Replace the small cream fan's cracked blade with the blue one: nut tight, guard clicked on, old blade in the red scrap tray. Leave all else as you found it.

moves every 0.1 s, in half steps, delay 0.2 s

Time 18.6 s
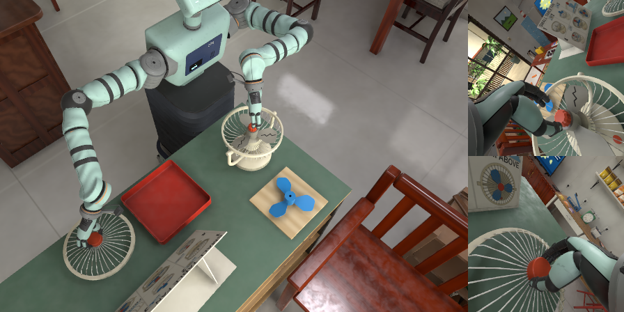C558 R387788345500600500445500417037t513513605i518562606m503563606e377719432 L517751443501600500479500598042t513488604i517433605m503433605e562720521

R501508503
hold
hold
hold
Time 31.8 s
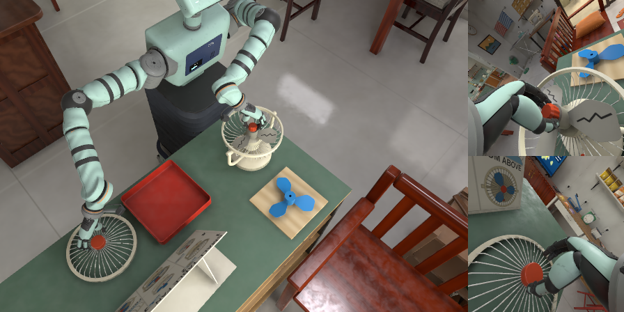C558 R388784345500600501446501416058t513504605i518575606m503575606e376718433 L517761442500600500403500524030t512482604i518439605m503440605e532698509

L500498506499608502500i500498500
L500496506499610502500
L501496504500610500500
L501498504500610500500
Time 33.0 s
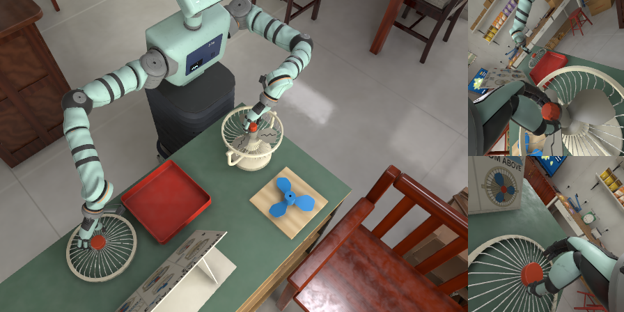C558 R388783345500600500446500416058t513504605i518575606m503575606e376718433 L518761443500600500592500539036t512485604i518437605m504436605e562737519

L497496503502528501500
hold
L500498506500500500500
L501498504
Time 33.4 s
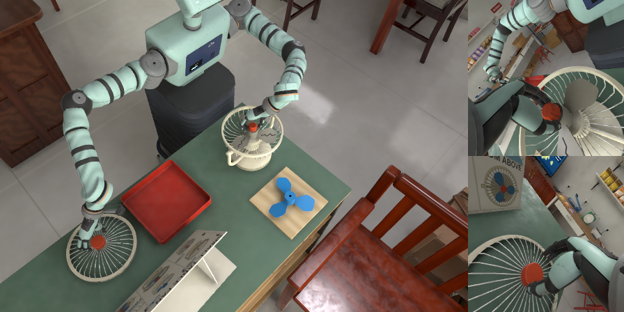C558 R388783345500600500446500416058t513504605i518575606m503575606e376718433 L517761443500600500598500518036t512485604i518437605m504436605e556737513

Lt500498500i500501500m500502500
Lt500495500i500505500m500505500
L501496504501498498500m500505500
L500496506t500495500i500505500m500505500
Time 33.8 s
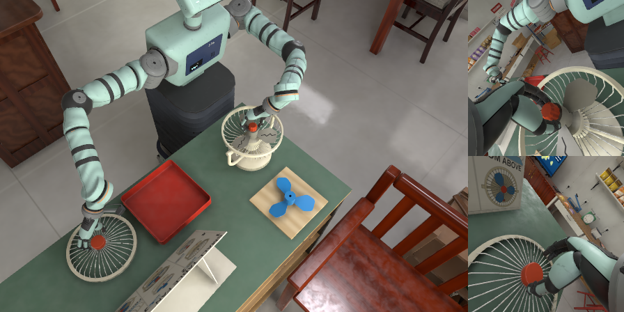C558 R388783345500600500446500416058t513504605i518575606m503575606e376718433 L517761443500600500598500518030t512482604i518439605m504439605e556737513

L501498504498498499500t500496500i500505500m500505500
L501498504t501500500i500501500m500501500
L501498504500494500500t501495499i500503499m500501499
L501498504500460500500t501490497i500506498m500503498
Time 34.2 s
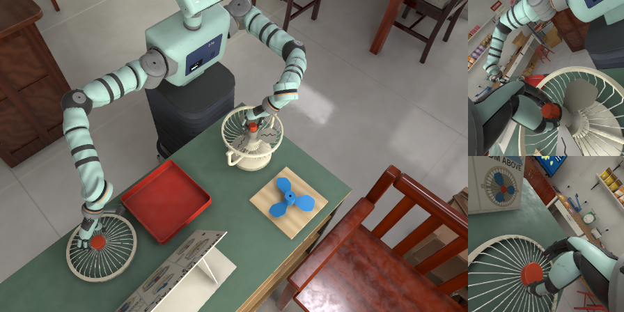C558 R388783345500600500446500416058t513504605i518575606m503575606e376718433 L517761444500600500598500519026t512481605i518442606m504442606e557737514

L501496504500418500500t501488497i500507498m500504498
L501496504500396500500
L499496504499392502500t502489498i499508499m500505499e534470540
L499496502497392501500i499508498
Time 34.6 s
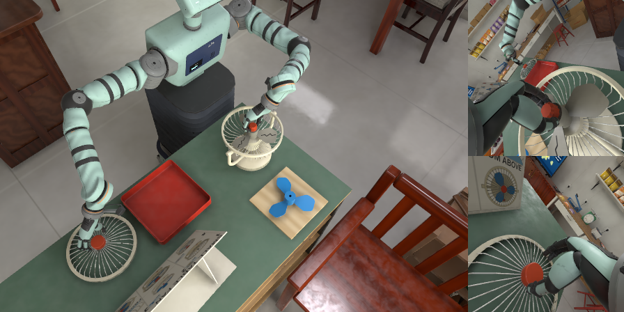C558 R388783345500600500446500416058t513504605i518575606m503575606e376718433 L517761444501600501575499566024t512478604i518442605m504442605e565735521

L499496502498390499500
L499496502498390499500
L499496502498390499500
L499496502500390500500
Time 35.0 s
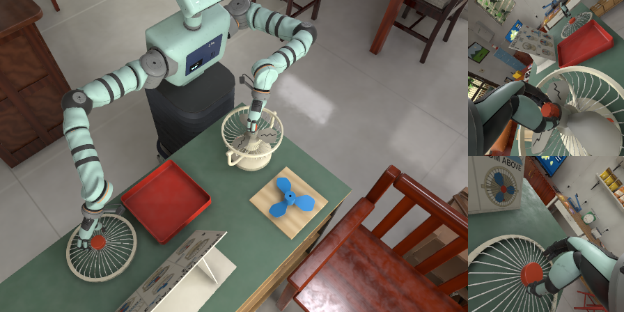C558 R388783345500600500446500416058t513504605i518575606m503575606e376718433 L517761443500600501492499600023t513478604i518443605m504442605e565721524

L502496501500390500500
L502496501499392497500
L501496503499392496500
L503496503501390498500
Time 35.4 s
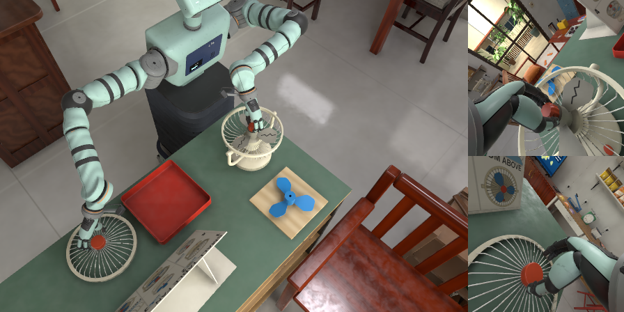C558 R388783345500600500446500416058t513504605i518575606m503575606e376718433 L517761443499600500428499569023t513479604i518443605m504443605e549704516

L504496501501394498500
L501494503499430497500
L501494504499472497500
Lt501490497i499505499m500503499
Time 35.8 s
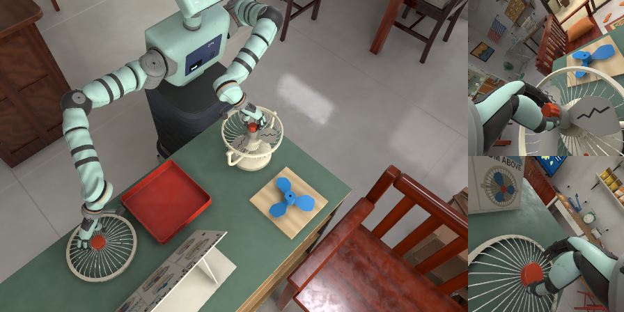C558 R388784345500600500446500416058t513504605i518575606m503575606e376718433 L517761443499600500400499504023t512479605i518443605m504443605e528697508

L501496504t501489497i499506499m500504499
Lt501489497i499505499m500503499
Lt500496499i500502499m500501499
L501498504500504500500t500501500i501500500m500499500
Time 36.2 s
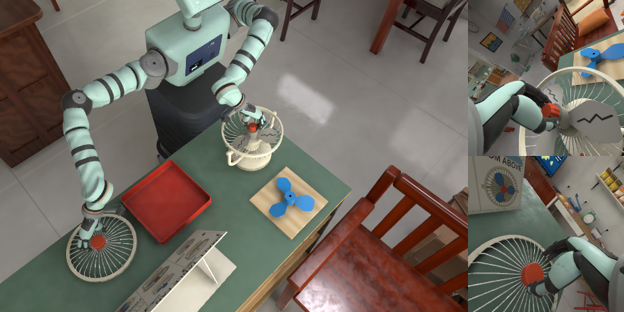C558 R388783345500600500446500416058t513504605i518575606m503575606e376718433 L517761443500600500400500501024t513479604i518443605m504443605e526697508

Lt500501500i500499500m500499500
L501496504500506500500t500502500i500498500m500498500
L501498504500540500500t500502500i500497500m500497500e543512509
L499498504500582500500t500505500i500496500m500495500
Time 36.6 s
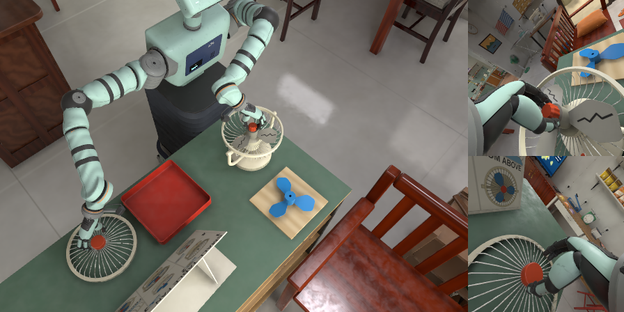C558 R388783345500600500446500416058t513504605i518575606m503575606e376718433 L517761443500600500400500504027t513481604i518442605m503441605e527697508

L501498504499602502500t500504500i500496500
L501498504499608502500t500502500
L500496506499610502500
L498496506499610502500
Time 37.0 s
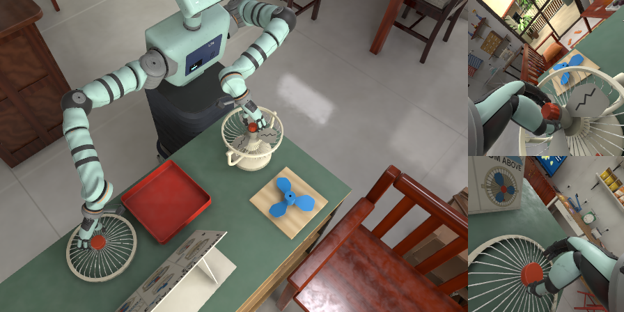C558 R388783345500600500446500416058t513504605i518575606m503575606e376718433 L517761443500600501435499576036t513485604i518437605m503437605e549704515

L501498504499608502500
L501498503499610502500
L501498503499610502500
L502498505499610502500
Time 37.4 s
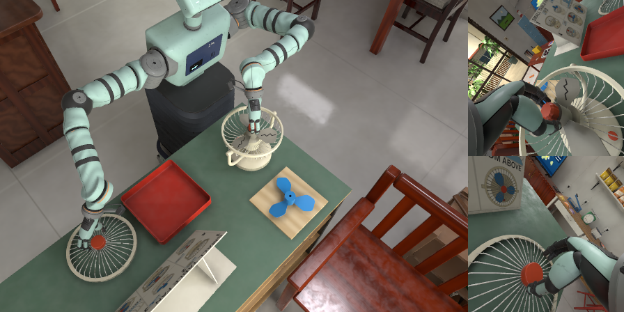C558 R388783345500600500446500416058t513504605i518575606m503575606e376718433 L517761443501600501502499600036t513485604i518437605m503436605e565721524

L502498505499610502500
L501498503499610502500
L499498502501610503500
L499498502501606503500
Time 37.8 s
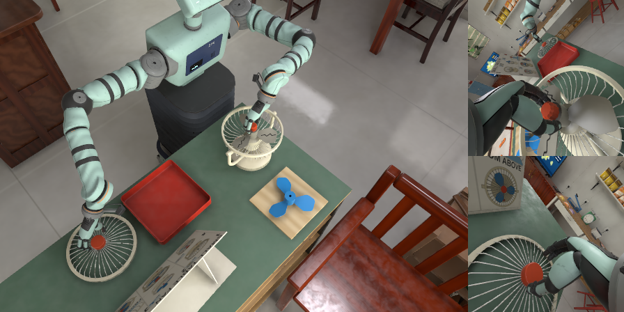C558 R388783345500600500446500416058t513504605i518575606m503575606e376718433 L518761444501600500576499565036t513485604i518437605m503436605e565734522

L499496502499572502500
L497496503499528502500
hold
hold
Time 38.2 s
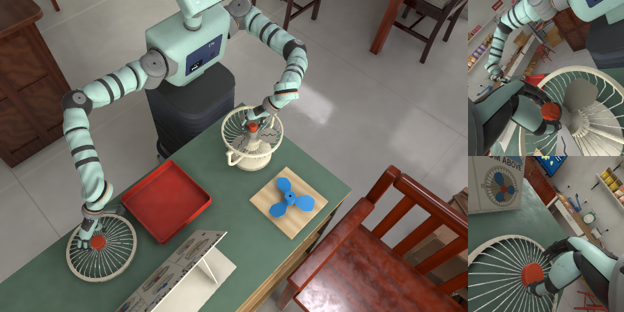C558 R388784345500600501446500416058t513504605i518575606m503575606e376718433 L517761443499600500598501517036t513485604i518437605m503436605e557736514

hold
hold
Lt500495500i500504500m500505500
L501496504501498498500t500494500
